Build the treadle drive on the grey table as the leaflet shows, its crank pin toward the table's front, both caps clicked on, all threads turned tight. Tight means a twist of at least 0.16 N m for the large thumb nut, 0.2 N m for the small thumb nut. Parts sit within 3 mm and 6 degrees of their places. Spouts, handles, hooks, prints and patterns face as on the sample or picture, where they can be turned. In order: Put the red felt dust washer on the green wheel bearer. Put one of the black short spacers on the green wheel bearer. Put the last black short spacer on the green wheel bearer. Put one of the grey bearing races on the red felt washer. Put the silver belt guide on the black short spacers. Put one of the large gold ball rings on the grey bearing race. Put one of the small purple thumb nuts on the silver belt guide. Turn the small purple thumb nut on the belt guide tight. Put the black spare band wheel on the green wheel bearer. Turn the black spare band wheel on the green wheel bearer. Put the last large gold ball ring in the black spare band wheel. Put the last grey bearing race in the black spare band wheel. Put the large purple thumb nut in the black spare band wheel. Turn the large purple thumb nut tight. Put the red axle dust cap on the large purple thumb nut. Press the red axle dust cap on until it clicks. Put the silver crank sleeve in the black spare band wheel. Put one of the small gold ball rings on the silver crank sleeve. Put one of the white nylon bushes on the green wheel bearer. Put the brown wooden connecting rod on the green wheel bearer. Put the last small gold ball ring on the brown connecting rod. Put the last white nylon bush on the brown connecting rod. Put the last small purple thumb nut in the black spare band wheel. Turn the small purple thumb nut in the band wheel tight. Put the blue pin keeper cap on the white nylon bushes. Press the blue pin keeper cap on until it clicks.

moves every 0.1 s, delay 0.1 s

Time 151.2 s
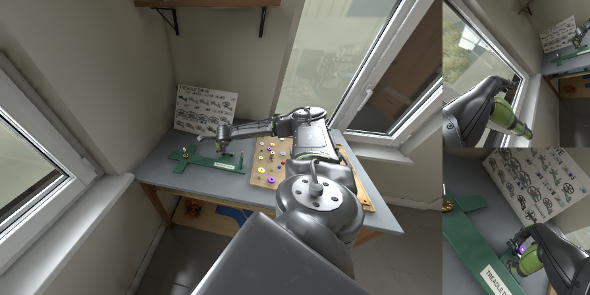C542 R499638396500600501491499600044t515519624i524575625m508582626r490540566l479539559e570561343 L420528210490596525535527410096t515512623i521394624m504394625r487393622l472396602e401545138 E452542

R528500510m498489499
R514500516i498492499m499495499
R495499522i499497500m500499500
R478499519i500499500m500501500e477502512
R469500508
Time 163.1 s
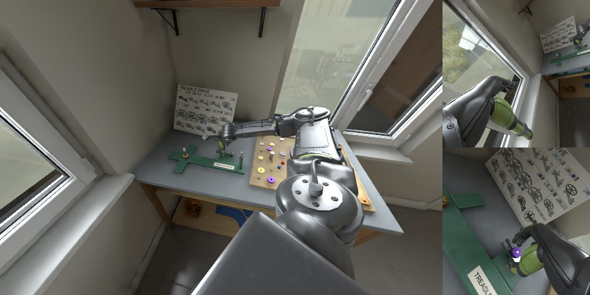C542 R500639400500600500480500598041t515519625i524574625m506575625r490540566l479539559e569561344 L420528210490596525535527410096t515512623i521394624m504394625r487393622l472396602e401546138 E452542

R503499500500489500500
R503499500500491500500
R502499499500494500500
hold
hold
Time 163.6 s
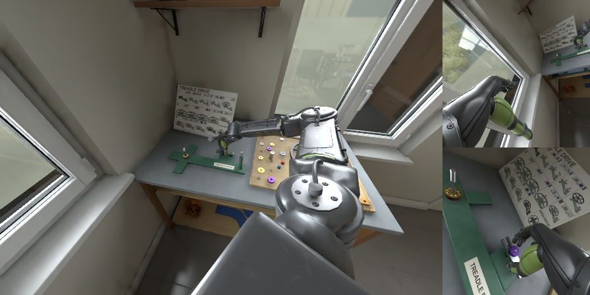C542 R501639400500600500466500594041t515519625i524574625m506575625r490540566l479539559e571560342 L420528210490596525535527410096t515512623i521394624m504394625r487393622l472396602e401546138 E452542

hold
hold
hold
R499499500
hold
R499499500
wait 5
Rt500505500i500495500m500495500
hold
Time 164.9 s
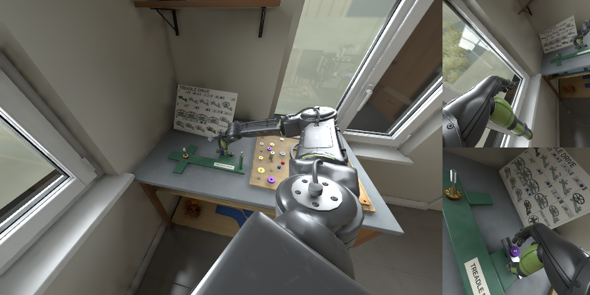C542 R501639400500600500466500594039t515520625i524574625m506574625r490540566l479539559e571560342 L420528210490596525535527410096t515512623i521394624m504394625r487393622l472396602e401546138 E452542

Rt500505500i500495500m500495500
Rt500505500i500495500m500495500
Rt500504500i501500500m500495500
Rt500505500i500501500m500495500
Rt500505500i500501500m500495500
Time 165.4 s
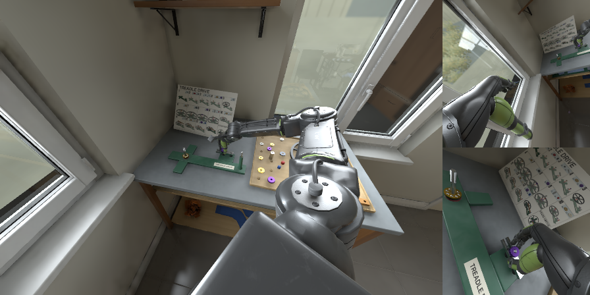C542 R501639400500600500466499594026t515527625i524570626m506566625r490540566l479539559e571560342 L420528210490596525535527410096t515512623i521394624m504394625r487393622l472396602e401546138 E452542

Rt500505500m500498500
Rt500505500m500500499
Rt501512496i499493498m500493497r500500499
Rt502525490i498486496m499486494r500500497l500501498
Rt503526489i498485496m499484494l501500497
Rt502527489i499485496r500500497l501501497
Rt502529487i499484495m500485493r500500497l501501498
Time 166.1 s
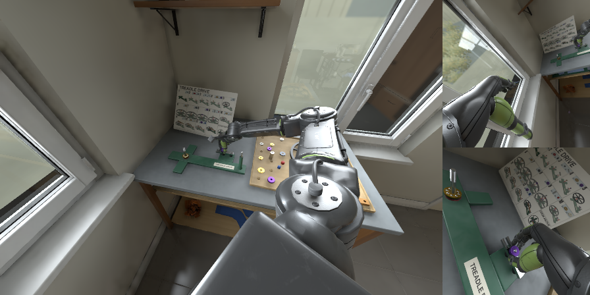C542 R501639400500600501467499594019t516532624i523569625m505563625r490540563l479539557e571560342 L420528210490596525535527410096t515512623i521394624m504394625r487393622l472396602e401546138 E452542

Rt502532485i499482495m500484493r500500497l500500498
Rr500500497l500500498
Rm500484492r500500497l500500498
Rl500501498
hold
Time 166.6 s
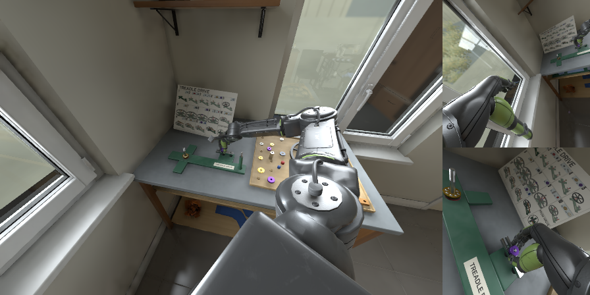C542 R501639400500600501467499594019t517532624i523568626m507563625r490540559l479540553e571560342 L420528210490596525535527410096t515512623i521394624m504394625r487393622l472396602e401546138 E452542

Rr500501498l500501498
hold
hold
Rt501532485r499501499l500501499
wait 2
Rt500532485r500502499
hold
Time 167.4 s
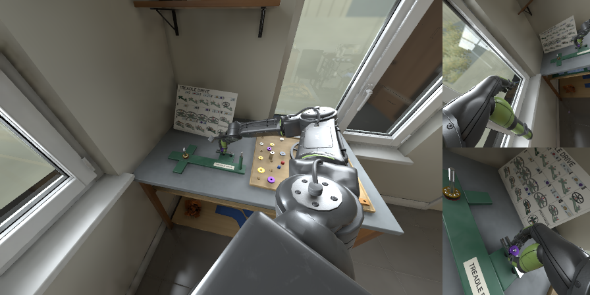C542 R501639400500600501467499594019t517532624i523568625m507563625r490542556l478542551e571560342 L420528210490596525535527410096t515512623i521394624m504394625r487393622l472396602e401546138 E452542

hold
hold
R497498499499505500500
R498498499500512500500
R498498499500514500500
R498498499500513500500
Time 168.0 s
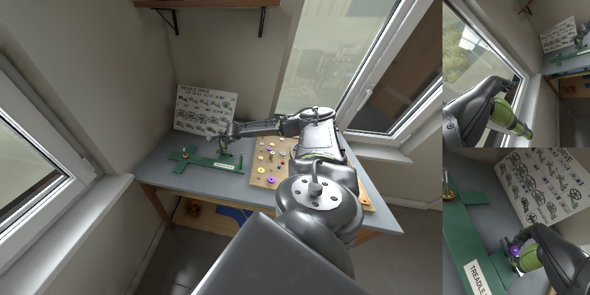C542 R501639400500600501478499598018t515532624i523566625m507564625r490543556l478542551e569561343 L420528210490596525535527410096t515512623i521394624m504394625r487393622l472396602e401546138 E452542

R499498499500508500500i499486495m498482492
hold
Rt505528488i498489496m498483493
Rt505530487i498488496m499482492
Rt506531485i498487495
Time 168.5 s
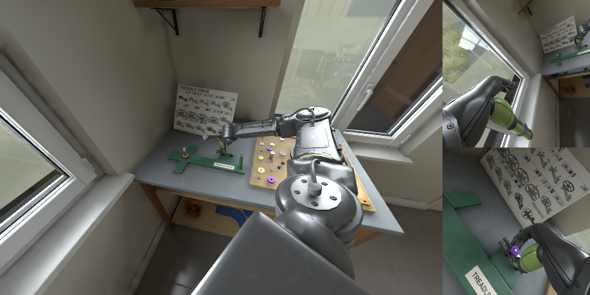C542 R501639400500600500488500599018t512533623i524566625m506564625r490543556l478542551e568561344 L420528210490596525535527410096t515512623i521394624m504394625r487393622l472396602e401546138 E452542

Rt505524490i499490496m499485493
Rt505521492i499492497m499486494
R500497500
hold
Rt505524491i499491498
Rt505527489i498490497m499484493
Rt506530487i498489497m499482492
Rt506532485i498488496
Rt506534485i498486496m499480491
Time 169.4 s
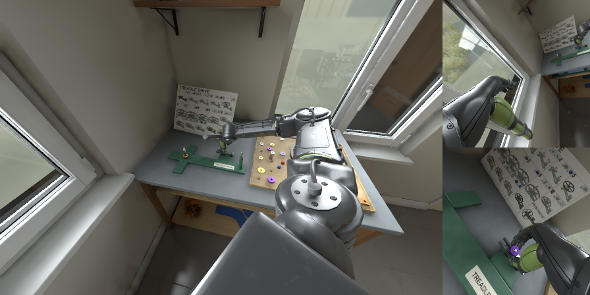C542 R501639400500600500488500599017t514532624i524565624m506564625r490543556l478542551e568561344 L420528210490596525535527410096t515512623i521394624m504394625r487393622l472396602e401546138 E452542

hold
hold
Rt506534484i497486495m501484493
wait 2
R499497500500508500500e495497503
R499497500500515500500
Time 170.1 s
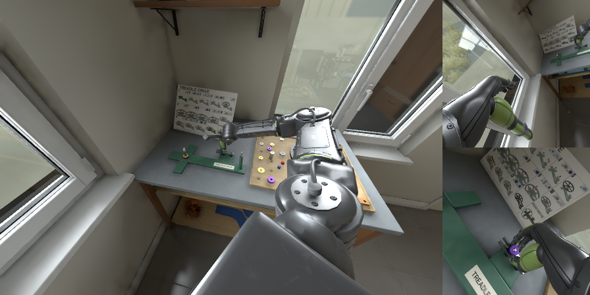C542 R501639400500600500489500599015t514533624i524565625m503560625r490543556l478542551e567561344 L420528210490596525535527410096t515512623i521394624m504394625r487393622l472396602e401546138 E452542

R499497500500511500500
hold
hold
Rt508533484i497484494
hold
hold
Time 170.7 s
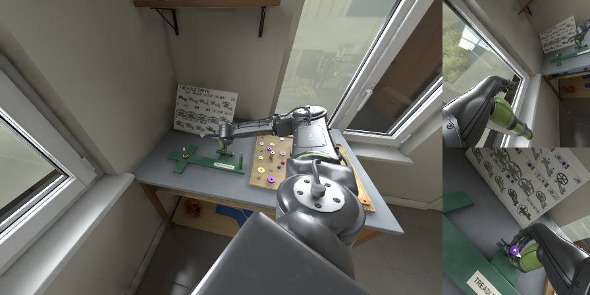C542 R501639400500600500502500600015t513533624i524565625m504560625r490543556l478542551e566561345 L420528210490596525535527410096t515512623i521394624m504394625r487393622l472396602e401545138 E452542

R499498499500508500500
R499498499500515500500
R499497499500511500500
hold
hold
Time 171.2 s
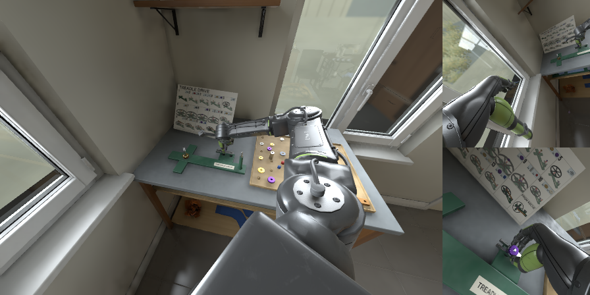C542 R501639400500600500515500599015t512533624i523565625m504560625r490543556l478542551e563562346 L420528210490596525535527410096t515512623i521394624m504394625r487393622l472396602e401545138 E452542

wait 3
Rt510533484
hold
hold
R500498499500507500500
R500498499500513500500
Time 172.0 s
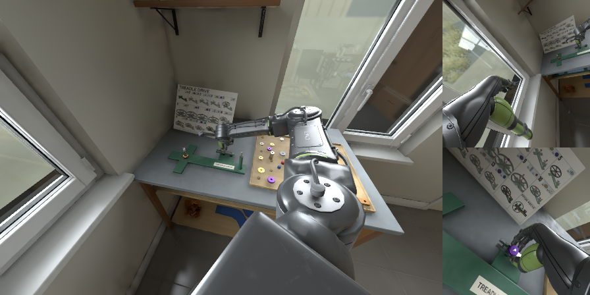C542 R501639400500600500517500599015t513533624i524565625m504560625r490543556l478542551e562562346 L420528210490596525535527410096t515512623i521394624m504394625r487393622l472396602e401545138 E452542

R500497499500515500500
R500497499501515500500
R500497499501509500500
R499497499500503500500i497482494m502488494
hold
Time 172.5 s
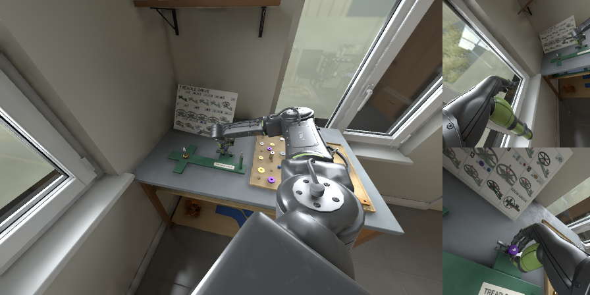C542 R502639400500600501537499593013t513534623i524566625m504557624r490543556l478542551e559563347 L420528210490596525535527410096t515512623i521394624m504394625r487393622l472396602e401545138 E452542

hold
R498497500
hold
Rm499490495
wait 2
R496497500500507501500
